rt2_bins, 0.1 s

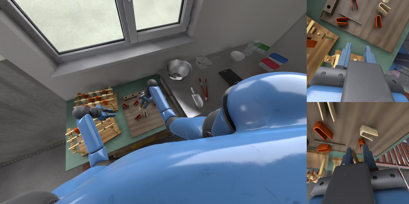R 503 -108 112, -14 40 -90, -88 -47 -8, 29. L 494 134 187, 20 -49 -85, -95 -29 -5, 34. Base. Camera 92 -26 877, 47 -19 -86, -38 -92 0

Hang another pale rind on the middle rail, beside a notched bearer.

0 127 147 133 137 134 123 183 124 117 130 116 125 130 162 128 128 128
